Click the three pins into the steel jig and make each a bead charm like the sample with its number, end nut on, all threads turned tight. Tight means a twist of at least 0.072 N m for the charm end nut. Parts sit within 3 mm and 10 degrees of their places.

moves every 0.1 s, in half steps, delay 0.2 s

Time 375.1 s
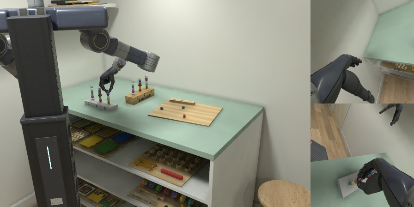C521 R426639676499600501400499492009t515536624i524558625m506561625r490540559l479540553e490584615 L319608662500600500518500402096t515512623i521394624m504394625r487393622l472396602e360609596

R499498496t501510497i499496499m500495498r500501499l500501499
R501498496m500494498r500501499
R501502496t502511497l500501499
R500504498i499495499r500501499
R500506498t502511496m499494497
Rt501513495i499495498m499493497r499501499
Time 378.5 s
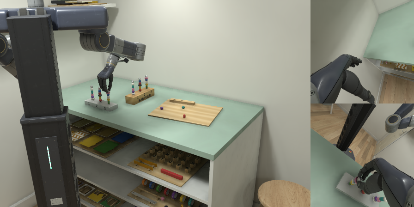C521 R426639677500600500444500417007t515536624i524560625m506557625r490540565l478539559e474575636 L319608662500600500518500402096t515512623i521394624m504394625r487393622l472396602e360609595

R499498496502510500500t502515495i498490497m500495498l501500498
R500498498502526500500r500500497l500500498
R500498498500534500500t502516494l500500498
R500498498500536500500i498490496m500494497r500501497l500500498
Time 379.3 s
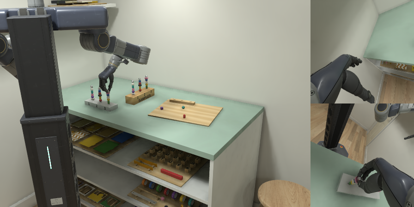C521 R426639677501600500422501438005t514538624i524559625m506557624r490541558l478540553e480578630 L319608662500600500518500402096t515512623i521394624m504394625r487393622l472396602e360609595

R500498498500536500500i497489496r500501499
R500498498502536500500r500501499e522508470
R500498498502536500500t505518493i497488495
R499498496500536502500
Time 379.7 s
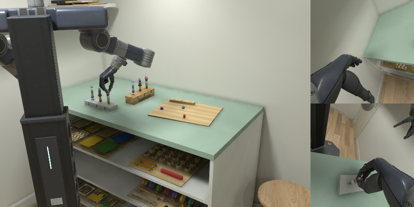C521 R426639677501600500407500462004t513539624i525559625m505556624r490542556l478542551e485581624 L319608662500600500518500402096t515512623i521394624m504394625r487393622l472396602e360609595

R499498496500526502500t507520492i497487495m500493496
Rt508520492
hold
hold
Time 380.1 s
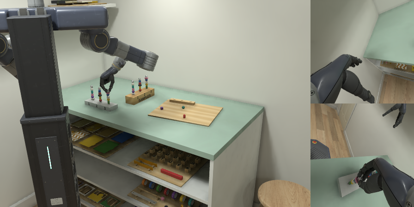C521 R427639677500600500401500486004t512539623i524559625m505556624r490543556l478542551e489583617 L319608662500600500518500402096t515512623i521394624m504394625r487393622l472396602e360609595

Rt506514495i498491497m500495498
Rt501504499i499497499m500499500
Rt499499500i500501500m500501500
Rt499498500i500502500m500503500
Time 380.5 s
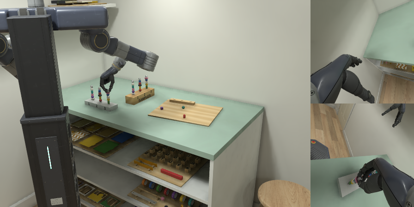C521 R427639677500600500401500487004t513539624i524559625m505556624r490543556l478542551e489583617 L319608662500600500518500402096t515512623i521394624m504394625r487393622l472396602e360609595

Rt500497500i500503500m500504500
Rt500497500i500503500m500504500
hold
Rt501497500i499500500r500500503l500499503
Rt502497500m501502501r500499503
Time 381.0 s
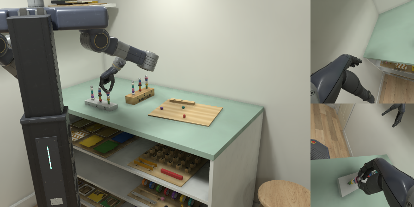C521 R427639677500600500401500487012t512534624i525563625m505560624r490543556l478542551e489583617 L319608662500600500518500402096t515512623i521394624m504394625r487393622l472396602e360609595

Rt502497500r500498507l501498506
Rr500499504l501499503
Rt501499500l500500503
Rr500500502l500500502
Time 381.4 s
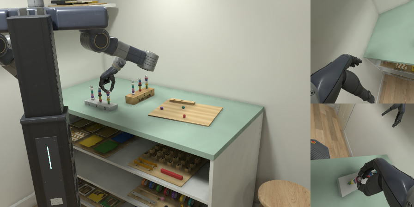C521 R427639677500600500401500487016t514532624i524563625m506562625r490541560l478540554e489583617 L319608662500600500518500402096t515512623i521394624m504394625r487393622l472396602e360609595

R498498498500494500500t501498500i500502500m500502500
R498498498500470498500r500500502e486484530
R498498498500444498500r500500502l501500501
R496498499500420500500
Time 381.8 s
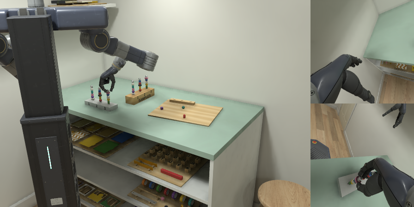C521 R427639677500600500402500482019t515530624i524564625m506564625r490541564l478540558e489583617 L319608662500600500518500402096t515512623i521394624m504394625r487393622l472396602e360609595

R493498497500408500500t500504500i500495500m500495500r500499502l500499501e438468576
R493498497500416498500
R496496499500436498500i500495500m500495500
R497498496500466500500t500503501i500495500m500495500
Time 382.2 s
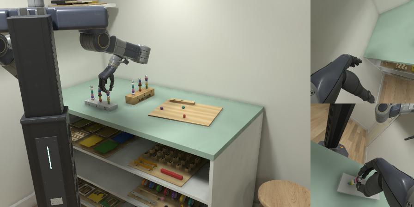C521 R426639677500600500430500429017t515531624i524563626m506562625r490540566l479539559e479578631 L319608662500600500518500402096t515512623i521394624m504394625r487393622l472396602e360609595

R499498496t500503501i500494500m500495500
R502498498500498500500t500504500i500499500m500495500
Rt500500499m500495500
Rt501507498i499495498m500498499
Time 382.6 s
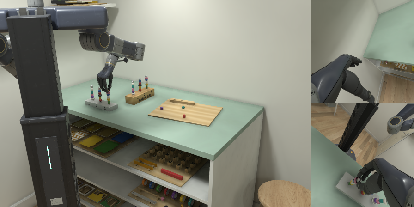C521 R426639677500600500448500415009t515533625i524558626m506556626r490540566l478539559e473575637 L319608662500600500518500402096t515512623i521394624m504394625r487393622l472396602e360609595

Rt502515496i498489497m500495497r500500498l501501498
Rt502519494i498488496m500494496r500500497
Rl501501497
R499500496500504500500r500500497
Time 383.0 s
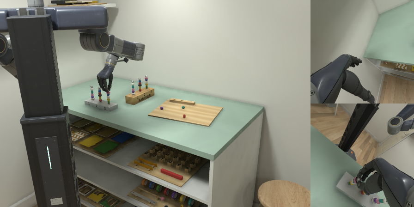C521 R426639677500600500448500415006t515535625i524558626m506554625r490540565l479539558e473575637 L319608662500600500518500402096t515512623i521394624m504394625r487393622l472396602e360609595

R499500496500518500500i497488496r500500497l500500498
R499500496500530500500r500500497l500500498e520504485
R500500498502536500500
R500500498502536500500t504517494m499494497r500500497l500501498
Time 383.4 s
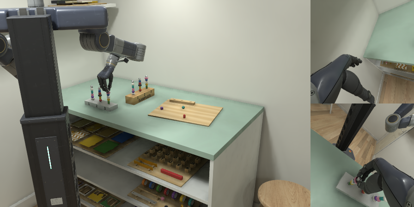C521 R426639677500600500440500420004t514536624i525558626m507553625r490540562l479540555e474576636 L319608662500600500518500402096t515512623i521394624m504394625r487393622l472396602e360608595

R500500498500536500500t505519493i496486494m499493496l500501498
R500500498500536500500t506521492i496486494m499492496r500501497l500501498
R498500498500536500500t507519494m500495498l500501498
R498498498500536500500t507515495i497487495m500499500e521508475
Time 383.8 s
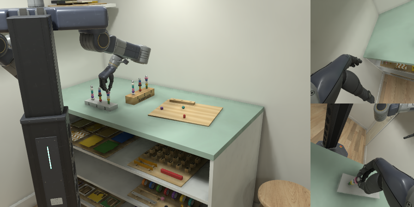C521 R426639677501600500421500439003t512537624i524557626m506551623r491540559l479541553e480578631 L319608662500600500518500402096t515512623i521394624m504394625r487393622l472396602e360609595

R500498498502536500500r499501499
R499500496502536500500
R499500496500536502500m500498499r499502499
R500498498500532502500t506517494i497486495e517508475
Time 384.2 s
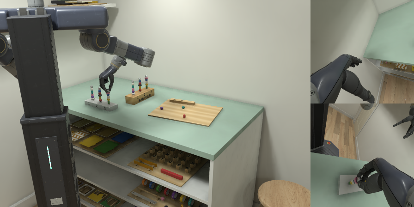C521 R426639677501600500407501464003t513537624i524558626m506551624r490541557l478542551e485580624 L319608662500600500518500402096t515512623i521394624m504394625r487393622l472396602e360608595

R498498498500518500500t506516495
hold
Rt507516495
hold
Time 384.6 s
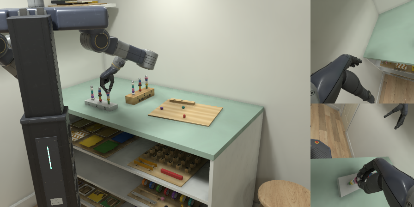C521 R426639677500600500402500481003t513537624i525558626m506552624r490542556l478542551e488582619 L319608662500600500518500402096t515512623i521394624m504394625r487393622l472396602e360609595

Rt505512496i497490496m500498499
Rt501503499i499497499m500499500
Rt500499500i500501500m500501500
Rt500498500i500502500m500502500
Rt501497500i500503500m500504500
R499500496t501496500i500505500m500506501
Rt501495500i499505499m500510501r500498503l500500503
Rt501497500i499502499r500498506l500499504
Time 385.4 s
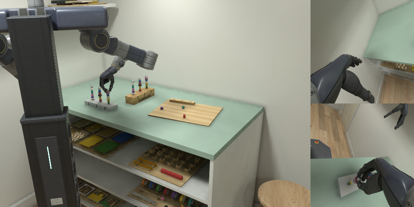C521 R426639677500600500402500481009t513534624i525561626m506555624r490542556l478542551e488582619 L319608662500600500518500402096t515512623i521394624m504394625r487393622l472396602e360609595

Rt501499500i499500499m500504500r500498505
Rt501500500i499499500l501497504
Rt501500500r500500502l501498503
Rr500500502l501499503
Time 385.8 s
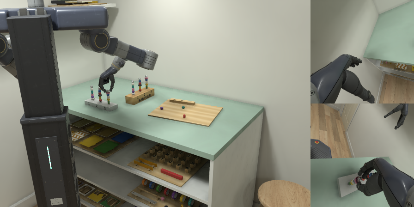C521 R426639677500600500402500481018t514530624i524564625m506563625r490540561l478541555e488582619 L319608662500600500518500402096t515512623i521394624m504394625r487393622l472396602e360609595

Rr500500502
Rr500500502l500500502
Rr500500502
R498498498500496500500t500499500i500501500m500502500
R498498498500478500500
R500498498502456500500
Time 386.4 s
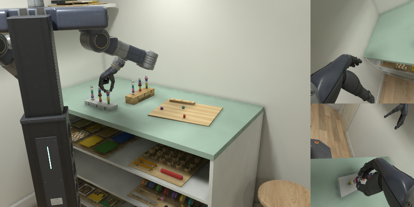C521 R426639677500600500402500481018t515530624i524563626m506563625r490540565l478539559e488582619 L319608662500600500518500402096t515512623i521394624m504394625r487393622l472396602e360609595

R498498498500438500500
R497498496500428498500e453472564
R497498496500424498500
R497498496500426500500t500505500i500494500m500496500
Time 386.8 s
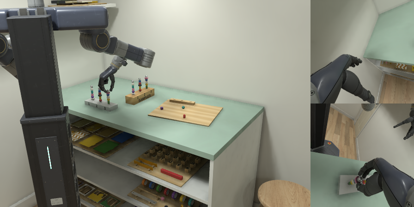C521 R426639677500600500412500452020t515529624i524564626m506565625r490540566l478539560e483580626 L319608662500600500518500402096t515512623i521394624m504394625r487393622l472396602e360609595

R497498496500436500500e452478544
R498498498500452498500t500505500i500494500m500496500
R498498498500474498500t500505500i500494500m500496500
Rt501500500i500499500m500496501
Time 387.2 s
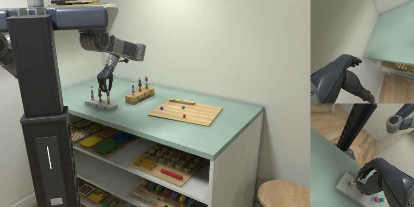C521 R426639677500600500450500414013t515533624i524560626m506562625r490540566l478539560e473575637 L319608662500600500518500402096t515512623i521394624m504394625r487393622l472396602e360609595

Rm500496500
Rt500499500m500495500
Rt500508498i499494498m500498498
Rt501517495i498490497m500496497r500501498l501501498
